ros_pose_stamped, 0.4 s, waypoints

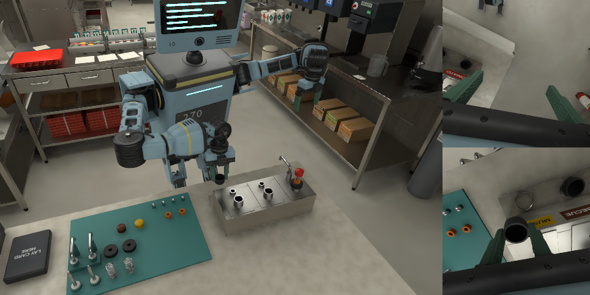R 388 -93 133, 13 -5 -99, 29 96 -1, 40. L 342 384 297, 0 0 -100, 0 100 0, 110. Base. Camera 1089 -547 906, -67 44 -60, 54 84 2
right_pose: {position: {x: 0.3880, y: -0.0931, z: 0.1331}, orientation: {x: 0.147, y: 0.987, z: -0.015, w: 0.068}}
right_gripper: {position: 0.0398}
left_pose: {position: {x: 0.3416, y: 0.3837, z: 0.2966}, orientation: {x: 0.001, y: -1.000, z: 0.000, w: 0.001}}
left_gripper: {position: 0.1100}
base: {forward: 0.0000, left: 0.0000, turn_left: 0.000}

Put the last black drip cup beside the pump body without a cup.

right_pose: {position: {x: 0.3877, y: -0.0663, z: 0.0702}, orientation: {x: 0.116, y: 0.991, z: -0.011, w: 0.072}}
right_gripper: {position: 0.0004}
left_pose: {position: {x: 0.3416, y: 0.3834, z: 0.2964}, orientation: {x: 0.001, y: -1.000, z: 0.000, w: 0.001}}
base: {forward: -0.0001, left: 0.0000, turn_left: 0.000}
